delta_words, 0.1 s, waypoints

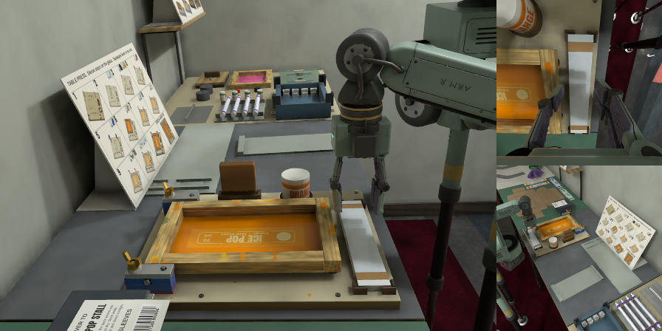R 160 371 631, 0 100 0, 100 0 -5, 52. Base. Camera 454, -3 42 91, 100 7 0

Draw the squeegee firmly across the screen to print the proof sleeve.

R left 5 up 22 away 4 tipaway 1 cw 1 B500500500
